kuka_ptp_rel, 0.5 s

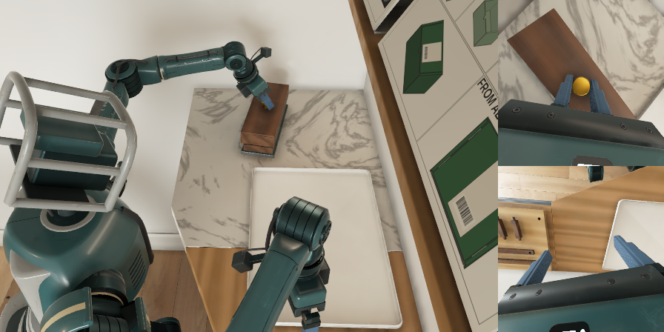R joints 144 57 -108 99 -56 113 -136, 370 -300 247, 0 0 -100, 0 100 0, 110. L joints 119 67 -112 77 88 -69 -157, 574 503 103, 49 12 -87, 22 -98 -1, 29. Torso joints 266. Base. Camera 162 -763 986, 21 73 -65, 96 -27 0

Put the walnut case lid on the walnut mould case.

R: PTP_REL {A1 -0.08, A2 -0.12, A3 -0.03, A4 -0.12, A5 -0.02, A6 -0.04, A7 -0.03}
L: PTP_REL {A1 -1.49, A2 0.37, A3 -0.18, A4 0.50, A5 -0.77, A6 1.77, A7 0.28}
L: GRIP(0.2)
